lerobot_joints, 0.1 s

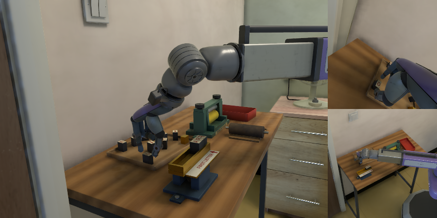R joints 1 91 162 -33 -73 64, 763 -94 44, 0 0 -100, 51 -86 0, 14, tips 15 25 122, 15 71 123, 7 36 87, -8 32 78, -18 32 70. Torso joints 532. Base. Camera 915 475 285, -32 -92 -24, -94 34 -4
{"j1.pos": 0.6, "j2.pos": 91.2, "j3.pos": 162.4, "j4.pos": -32.6, "j5.pos": -72.7, "j6.pos": 63.5, "grip.pos": 15, "thumb_x.pos": 15.4, "thumb_y.pos": 24.5, "thumb_z.pos": 121.6, "index_x.pos": 15.0, "index_y.pos": 71.3, "index_z.pos": 122.7, "middle_x.pos": 6.6, "middle_y.pos": 36.1, "middle_z.pos": 86.6, "ring_x.pos": -8.4, "ring_y.pos": 31.6, "ring_z.pos": 78.2, "little_x.pos": -18.3, "little_y.pos": 31.8, "little_z.pos": 70.5, "t1.pos": 531.9, "forward.pos": 0.0, "left.pos": 0.0, "turn_left.pos": 0.0}

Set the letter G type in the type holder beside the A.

{"j1.pos": 0.6, "j2.pos": 90.2, "j3.pos": 162.8, "j4.pos": -32.7, "j5.pos": -71.8, "j6.pos": 64.1, "grip.pos": 2, "thumb_x.pos": 15.4, "thumb_y.pos": 33.6, "thumb_z.pos": 122.1, "index_x.pos": 16.0, "index_y.pos": 63.1, "index_z.pos": 122.2, "middle_x.pos": 6.5, "middle_y.pos": 36.2, "middle_z.pos": 86.8, "ring_x.pos": -8.4, "ring_y.pos": 31.6, "ring_z.pos": 77.9, "little_x.pos": -17.9, "little_y.pos": 32.0, "little_z.pos": 70.8, "t1.pos": 531.9, "forward.pos": 0.0, "left.pos": -0.2, "turn_left.pos": 0.0}
